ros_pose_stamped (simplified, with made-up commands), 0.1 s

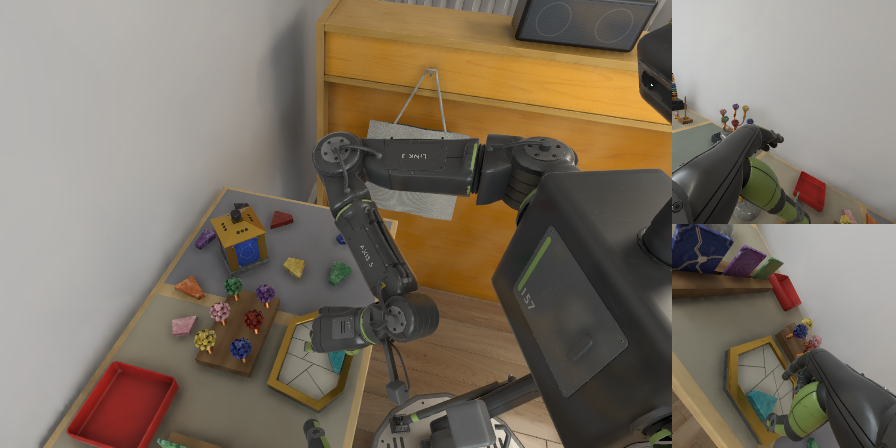R 368 -109 59, 0 -30 -95, 100 -9 3, 35, tips 15 13 124, 16 80 126, 7 45 69, -10 41 62, -22 40 55. L 462 137 345, 49 -68 -55, -87 -44 -24, 96, tips 15 12 123, 21 -106 124, 4 -106 125, -13 -107 122, -28 -104 102. Base. Camera 414 240 755, -9 -69 -72, -99 10 3
right_pose: {position: {x: 0.3678, y: -0.1095, z: 0.0594}, orientation: {x: 0.731, y: 0.665, z: -0.102, w: 0.115}}
right_gripper: {position: 0.0346}
right_thumb: {thumb_x: 0.0149, thumb_y: 0.0129, thumb_z: 0.1243}
right_index: {index_x: 0.0155, index_y: 0.0803, index_z: 0.1256}
right_middle: {middle_x: 0.0067, middle_y: 0.0447, middle_z: 0.0692}
right_ring: {ring_x: -0.0099, ring_y: 0.0409, ring_z: 0.0616}
right_little: {little_x: -0.0218, little_y: 0.0400, little_z: 0.0553}
left_pose: {position: {x: 0.4624, y: 0.1371, z: 0.3446}, orientation: {x: 0.718, y: -0.508, z: 0.451, w: 0.153}}
left_gripper: {position: 0.0960}
left_thumb: {thumb_x: 0.0150, thumb_y: 0.0120, thumb_z: 0.1231}
left_index: {index_x: 0.0211, index_y: -0.1056, index_z: 0.1242}
left_middle: {middle_x: 0.0040, middle_y: -0.1062, middle_z: 0.1253}
left_ring: {ring_x: -0.0126, ring_y: -0.1069, ring_z: 0.1215}
left_little: {little_x: -0.0282, little_y: -0.1044, little_z: 0.1022}
base: {forward: 0.0000, left: 0.0000, turn_left: 0.000}

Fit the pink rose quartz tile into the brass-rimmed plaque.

right_pose: {position: {x: 0.3828, y: -0.1160, z: 0.0731}, orientation: {x: 0.734, y: 0.672, z: -0.035, w: 0.091}}
right_thumb: {thumb_x: 0.0147, thumb_y: 0.0125, thumb_z: 0.1242}
right_index: {index_x: 0.0158, index_y: 0.0812, index_z: 0.1256}
right_middle: {middle_x: 0.0067, middle_y: 0.0443, middle_z: 0.0729}
right_ring: {ring_x: -0.0100, ring_y: 0.0404, ring_z: 0.0635}
right_little: {little_x: -0.0215, little_y: 0.0399, little_z: 0.0569}
left_pose: {position: {x: 0.4624, y: 0.1369, z: 0.3446}, orientation: {x: 0.718, y: -0.508, z: 0.450, w: 0.152}}
base: {forward: -0.0001, left: 0.0003, turn_left: 0.000}
